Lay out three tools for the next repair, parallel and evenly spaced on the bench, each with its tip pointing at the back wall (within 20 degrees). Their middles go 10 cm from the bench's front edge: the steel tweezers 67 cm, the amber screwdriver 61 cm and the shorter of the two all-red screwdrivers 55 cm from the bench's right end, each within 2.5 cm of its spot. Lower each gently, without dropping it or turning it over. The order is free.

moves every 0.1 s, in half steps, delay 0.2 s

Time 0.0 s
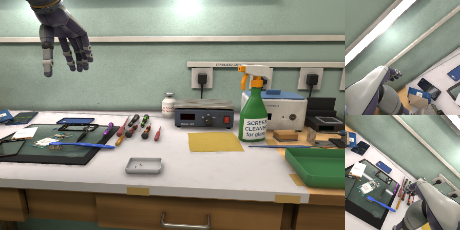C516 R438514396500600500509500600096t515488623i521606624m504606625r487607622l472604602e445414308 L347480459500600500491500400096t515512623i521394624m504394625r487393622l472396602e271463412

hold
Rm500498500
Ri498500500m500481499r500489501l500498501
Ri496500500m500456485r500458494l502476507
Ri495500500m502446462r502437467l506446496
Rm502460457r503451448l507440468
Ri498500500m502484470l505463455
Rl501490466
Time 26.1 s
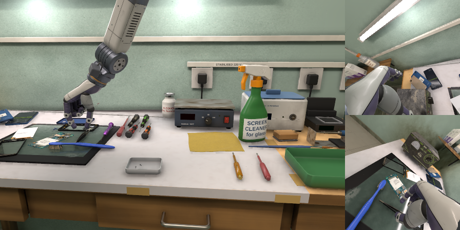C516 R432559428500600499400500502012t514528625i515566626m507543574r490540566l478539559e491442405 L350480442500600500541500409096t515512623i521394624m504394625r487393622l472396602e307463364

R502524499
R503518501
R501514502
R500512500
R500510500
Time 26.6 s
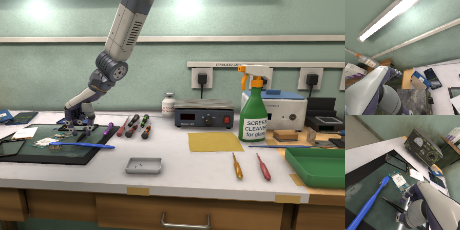C516 R432565428501600500400501502012t514528625i515566626m507543574r490540566l478539559e492448406 L350480442500600500541500409096t515512623i521394624m504394625r487393622l472396602e307463364

hold
R502506499
Rt501499500
Ri499501500
Rt501506500i500495500
R502504499
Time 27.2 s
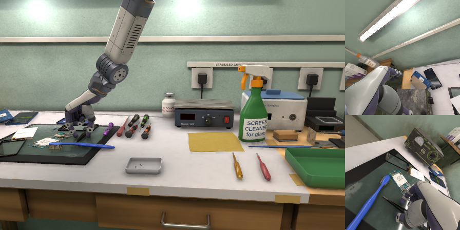C516 R432566428500600500400500502012t514527625i515565626m507543574r490540566l478539559e492449407 L350480442500600500541500409096t515512623i521394624m504394625r487393622l472396602e307463364

R503502501i501494500
Rt500506500i501492500
Rt500505500i501493500
Rt500505499i501492499
Rt500506500i501492499
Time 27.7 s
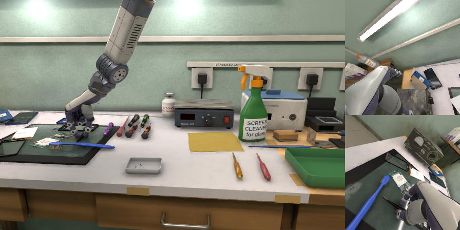C516 R432566428500600500400500502002t515535625i516560627m507543574r490540566l478539559e492449407 L350480442500600500541500409096t515512623i521394624m504394625r487393622l472396602e307463364

Rt500503499i501495498
Rt500506498i501491497m500500499r500500499l501500499
Rt501510496i502488495m500500497r500500497l501500497
R500500500t501513495i502491496
R500494500t501512496i501493497m500500497r500500497l501500497
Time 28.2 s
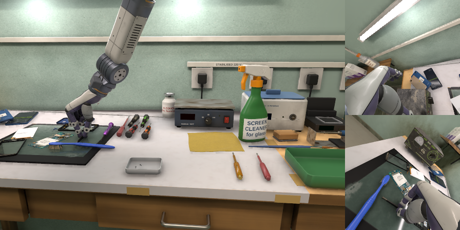C516 R432566428500600500400500502000t515538625i517552626m507544574r490540565l479539559e492449407 L350480442500600500541500409096t515512623i521394624m504394625r487393622l472396602e307463364

R500484500i501494497m500500497r500500497
R499476498i501494497m500500497r500500497l500500498
R499470498
R500466500t502512496i501494497m500500497r500500497l500500498
R500466500
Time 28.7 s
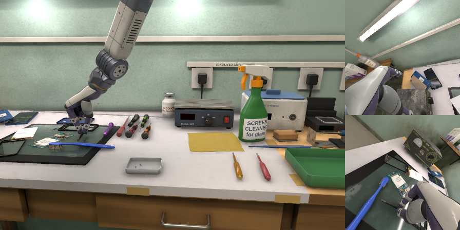C516 R432562428500600500400500502000t515537625i517551625m507544569r490540561l479539554e492446406 L350480442500600500541500409096t515512623i521394624m504394625r487393622l472396602e307463364

R500478500i501494497m500500497r500501498l500501498
hold
Ri501495497m500501497r500501499l500501499
hold
R504500498i501495497r499501499l500501499
